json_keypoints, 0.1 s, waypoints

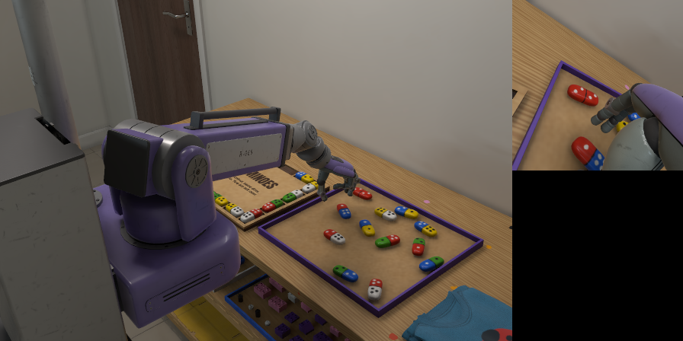R 606 139 63, 0 2 -100, 96 -26 0, 55, tips 15 12 122, 23 83 123, 6 82 122, -9 31 78, -19 32 70. Base. Camera -310 -810 883, 50 71 -49, 80 -60 -6
{"arm": {"points": [605.7, 137.1, 182.6, 569.6, 148.9, 62.7, 642.2, 129.1, 62.5], "thumb": [14.9, 12.3, 121.9], "index": [23.3, 82.7, 123.2], "middle": [5.8, 82.4, 122.5], "ring": [-8.6, 31.2, 78.2], "little": [-18.5, 32.3, 69.9]}, "base": [0.0, 0.0, 0.000]}

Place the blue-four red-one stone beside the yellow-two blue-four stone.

{"arm": {"points": [612.2, 116.8, 176.4, 577.8, 133.3, 56.5, 646.1, 100.4, 56.3], "thumb": [15.0, 12.1, 121.8], "index": [23.8, 81.9, 123.2], "middle": [5.8, 81.5, 122.5], "ring": [-9.0, 30.9, 77.1], "little": [-18.3, 32.5, 70.3]}}
